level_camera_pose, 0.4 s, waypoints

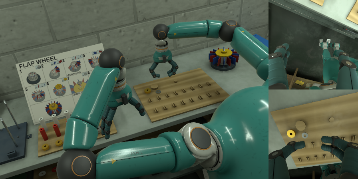R 60 687 1077, 0 100 0, 99 0 15, 39, tips 0 -28 129, 12 27 130, -12 27 130. L -108 569 634, 0 100 0, 82 0 58, 126, tips 0 75 145, 12 -74 147, -12 -74 147. Base. Camera 777, -7 57 82, 99 13 0
R515672519500600500599500515039t500500500i500500500m500500500 L473642408500600500582500558126t500500500i500500500m500500500 B500500500

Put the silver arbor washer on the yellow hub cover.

R506687514499600500587501550038
